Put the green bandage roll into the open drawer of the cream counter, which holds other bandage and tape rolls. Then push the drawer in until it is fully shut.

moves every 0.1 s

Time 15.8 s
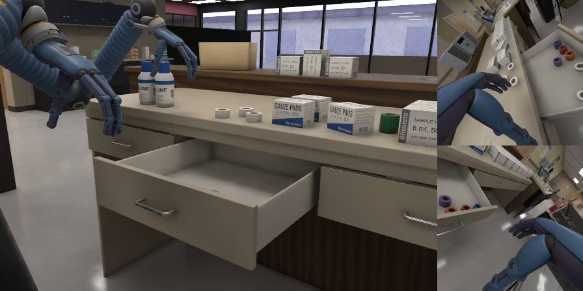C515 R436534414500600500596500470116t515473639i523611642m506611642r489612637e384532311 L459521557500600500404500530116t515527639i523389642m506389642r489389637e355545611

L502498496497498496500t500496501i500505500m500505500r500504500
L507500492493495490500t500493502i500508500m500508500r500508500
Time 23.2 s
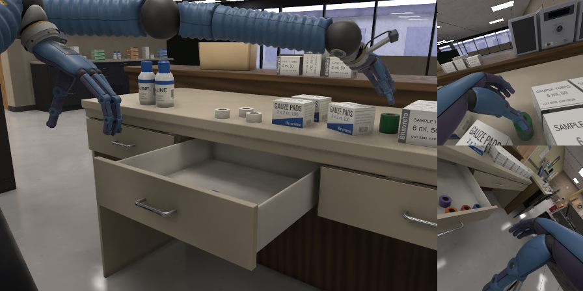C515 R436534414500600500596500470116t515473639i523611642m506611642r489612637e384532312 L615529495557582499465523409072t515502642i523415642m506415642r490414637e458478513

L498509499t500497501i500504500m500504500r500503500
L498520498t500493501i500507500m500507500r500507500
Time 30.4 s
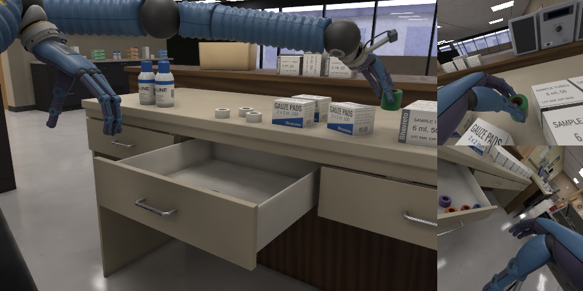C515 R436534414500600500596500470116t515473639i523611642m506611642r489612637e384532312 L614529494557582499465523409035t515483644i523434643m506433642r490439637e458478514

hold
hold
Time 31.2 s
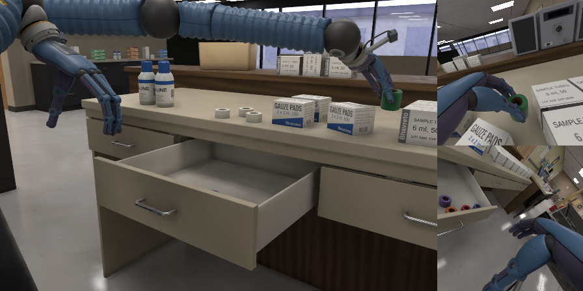C515 R436534414500600500596500470116t515473639i523611642m506611642r489612637e384532312 L614529494557582499465523409035t515483644i523434643m506433642r490439637e458478514

hold
hold
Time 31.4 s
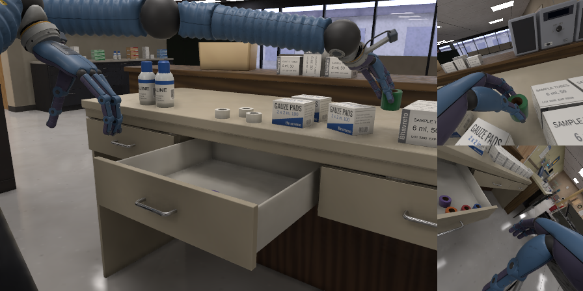C515 R436534414500600500596500470116t515473639i523611642m506611642r489612637e384532312 L614529494557582499465523409035t515483644i523434643m506433642r490439637e458478514

hold
hold
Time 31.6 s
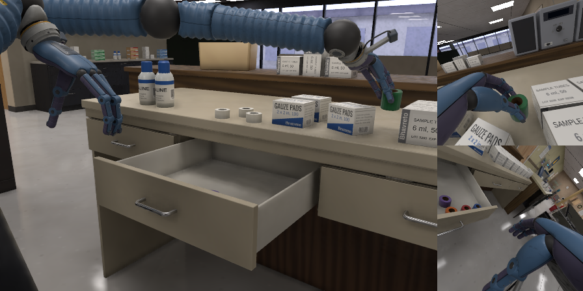C515 R436534414500600500596500470116t515473639i523611642m506611642r489612637e384532312 L614529494557582499465523409035t515483644i523434643m506433642r490439637e458478514

hold
hold
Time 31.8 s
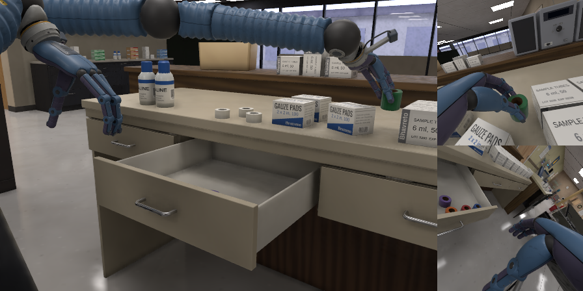C515 R436534414500600500596500470116t515473639i523611642m506611642r489612637e384532312 L614529494557582499465523409035t515483644i523434643m506433642r490439637e458478514

hold
hold
hold
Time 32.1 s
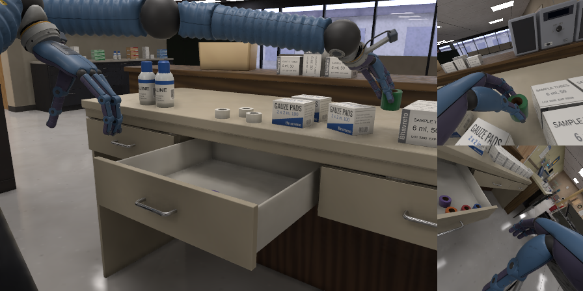C515 R436534414500600500596500470116t515473639i523611642m506611642r489612637e384532312 L614529494557582499465523409035t515483644i523434643m506433642r490439637e458478514

hold
hold
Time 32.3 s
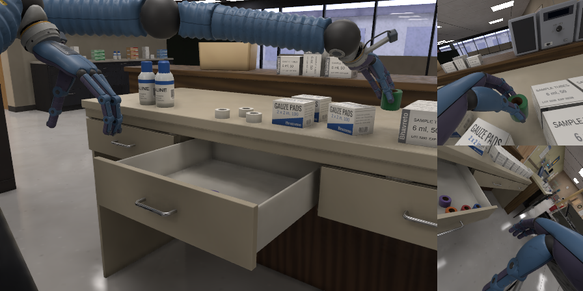C515 R436534414500600500596500470116t515473639i523611642m506611642r489612637e384532312 L614529494557582499465523409035t515483644i523434643m506433642r490439637e458478514

hold
hold
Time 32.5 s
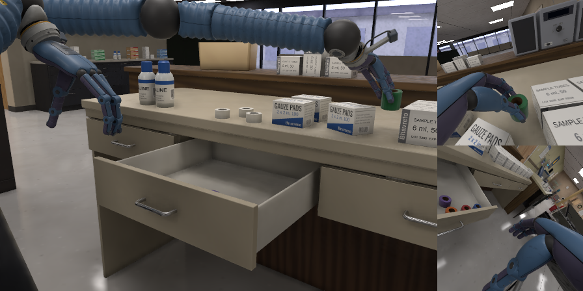C515 R436534414500600500596500470116t515473639i523611642m506611642r489612637e384532312 L614529494557582499465523409035t515483644i523434643m506433642r490439637e458478514

hold
hold
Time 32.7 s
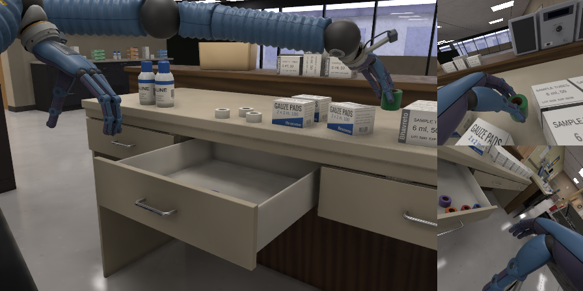C515 R436534414500600500596500470116t515473639i523611642m506611642r489612637e384532312 L614529494557582499465523409035t515483644i523434643m506433642r490439637e458478514

hold
hold
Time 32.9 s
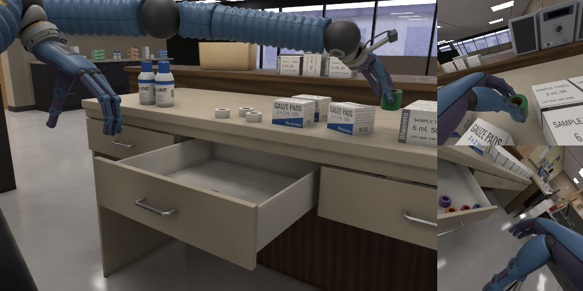C515 R436534414500600500596500470116t515473639i523611642m506611642r489612637e384532312 L614529494557582499465523409035t515483644i523434643m506433642r490439637e458478514

hold
hold
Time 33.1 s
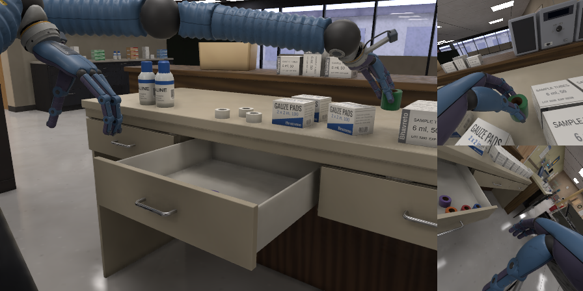C515 R436534414500600500596500470116t515473639i523611642m506611642r489612637e384532312 L614529494557582499465523409035t515483644i523434643m506433642r490439637e458478514

hold
hold
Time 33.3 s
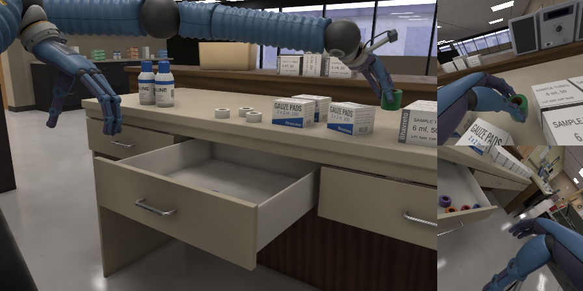C515 R436534414500600500596500470116t515473639i523611642m506611642r489612637e384532312 L614529494557582499465523409035t515483644i523434643m506433642r490439637e458478514

L495483498
L490470495499501500500e500484506
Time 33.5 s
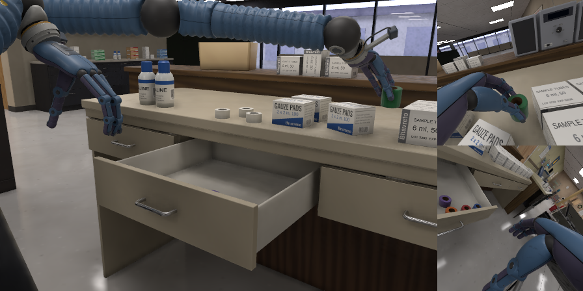C515 R436534414500600500596500470116t515473639i523611642m506611642r489612637e384532312 L613526493557582499465523409035t515483644i523434643m506433642r490439637e458477515

L478466487499504501500
L464472479499507501500
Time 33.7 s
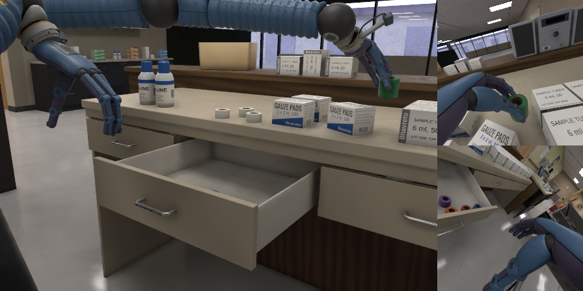C515 R436534414500600500596500470116t515473639i523611642m506611642r489612637e384532312 L608519490557582496461522411035t515483644i523434643m506433642r490439637e457470522

L455485474499508501500
L452497472498508502500
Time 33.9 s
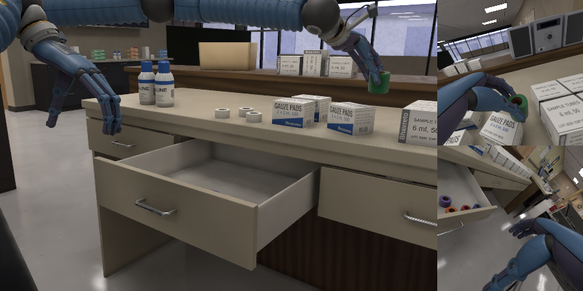C515 R436534414500600500596500470116t515473639i523611642m506611642r489612637e384532312 L598517484556582492456522413035t515483644i523434643m506433642r490439637e454466533

L451506471498508502500e491497531
L451508472498508502500e491498528
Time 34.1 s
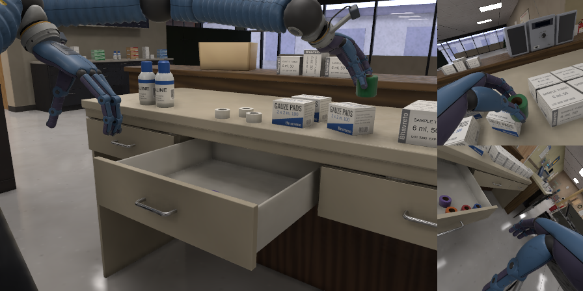C515 R436534414500600500596500470116t515473639i523611642m506611642r489612637e384532312 L588519478555583488451520415035t515483644i523434643m506433642r490439637e452465541

L449509475498509502500e492499526
R498499499 L448512478499509502500e491503526
